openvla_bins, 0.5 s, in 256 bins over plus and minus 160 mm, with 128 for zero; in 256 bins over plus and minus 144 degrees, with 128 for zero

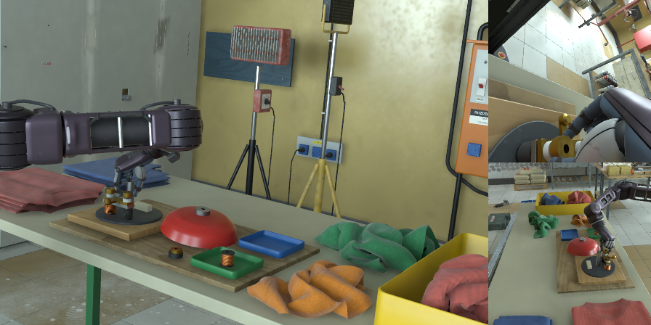R -277 71 1549, -15 89 44, -96 -2 -27, 10, tips 13 24 104, 13 55 106, 6 37 53, -8 34 48, -18 34 44. Base. Camera 505, 7 -98 -20

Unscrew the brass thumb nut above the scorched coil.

128 129 128 126 154 133 57 127 113 131 126 145 132 128 128 129 128 128 129 128 128 129 128 128 128
